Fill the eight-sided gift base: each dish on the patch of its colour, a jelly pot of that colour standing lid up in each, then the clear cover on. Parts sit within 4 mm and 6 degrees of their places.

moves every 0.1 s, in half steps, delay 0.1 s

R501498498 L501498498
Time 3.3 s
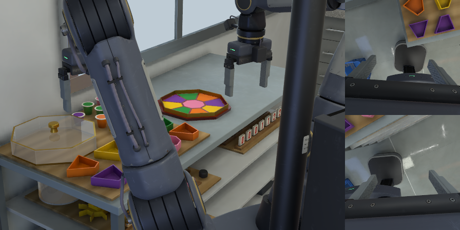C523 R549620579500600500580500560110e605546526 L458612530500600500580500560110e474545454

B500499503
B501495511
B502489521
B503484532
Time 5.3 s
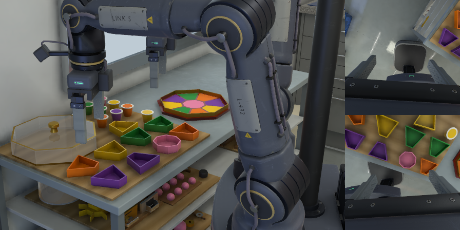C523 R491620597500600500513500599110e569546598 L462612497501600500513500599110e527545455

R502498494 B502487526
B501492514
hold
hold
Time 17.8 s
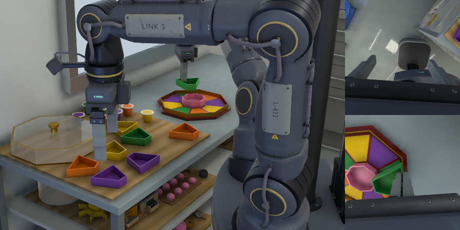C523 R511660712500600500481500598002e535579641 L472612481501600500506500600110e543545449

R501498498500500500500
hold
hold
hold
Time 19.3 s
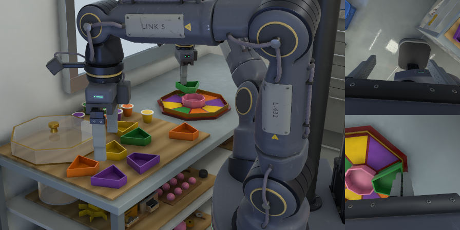C523 R510663712500600500482500598002e535579642 L472612481501600500506500600110e543545449

R504508495
R502506497
R502508497
R501508498
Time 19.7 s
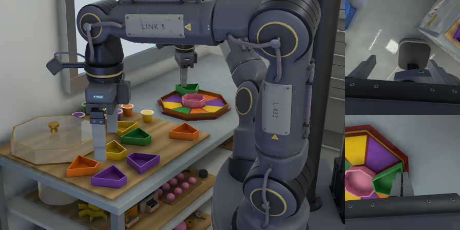C523 R511665711500600500481500598002e535580642 L472612480501600500506500600110e543545449

R501508498
R501508498
R502506497
R502502497
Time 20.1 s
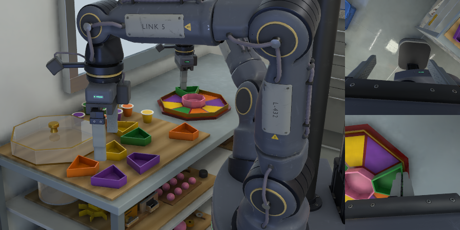C523 R511668711500600500482500598002e535581642 L472612481501600500506500600110e543545449

hold
R501498498
hold
R501498498500500500514
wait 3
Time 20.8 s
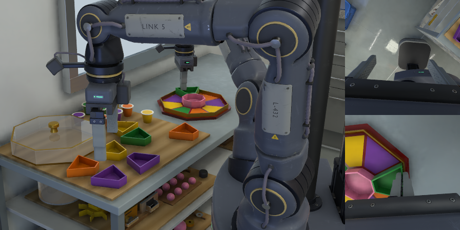C523 R511668711500600500482500598009e534581642 L472612480501600500506500600110e543545449

hold
hold
R501492498
R501478496
R501466483500496500503
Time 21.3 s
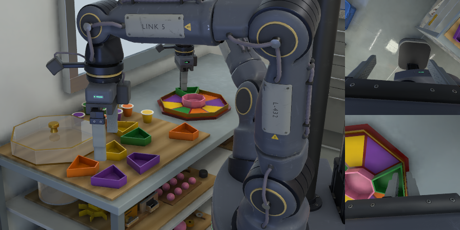C523 R511667711500600500482500598016e535581642 L472612481501600500506500600110e543545449

R499462462500490500500
R498470433500482500500
R495484401500474500500
R494494380500468500500
